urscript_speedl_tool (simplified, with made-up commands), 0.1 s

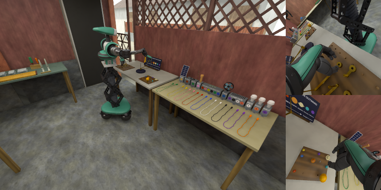R 81 587 1850, 0 100 0, 91 0 42, 20, tips 15 22 125, 15 72 125, 6 43 74, -10 40 66, -21 39 60. L -416 794 2403, -2 100 -6, -34 5 94, 28, tips 15 -25 124, 24 -68 125, 6 -69 125, -10 -41 66, -22 -39 60. Base. Camera 1659, -1 53 85, 100 1 0

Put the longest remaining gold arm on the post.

right: speedl(in_tool([0.000, 0.000, 0.000, 0.00, 0.00, 0.00]), a=5)
right: rq_move(202)
right: set_thumb([0.000, 0.000, 0.000])
right: set_index([0.000, 0.000, 0.000])
right: set_middle([0.000, 0.000, 0.000])
right: set_ring([0.000, 0.000, 0.000])
right: set_little([0.000, 0.000, 0.000])
left: speedl(in_tool([-0.001, 0.014, 0.120, 0.00, 0.00, -0.09]), a=5)
left: rq_move(181)
left: set_thumb([0.000, 0.000, 0.000])
left: set_index([0.000, 0.000, 0.000])
left: set_middle([0.000, 0.000, 0.000])
left: set_ring([0.000, 0.000, 0.000])
left: set_little([0.000, 0.000, 0.000])
set_base([0.000, 0.000, 0.00])
